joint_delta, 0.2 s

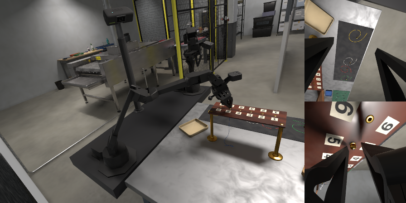R joints 43 33 49 1 68 3, 508 -54 190, 35 34 -87, -64 77 4, 21. L joints 62 25 30 -4 127 57, 270 108 329, 4 5 -100, 3 100 5, 66. Camera 696 -799 616, -61 66 -43, 78 60 -18

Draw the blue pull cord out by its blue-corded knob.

R500515478500518500500
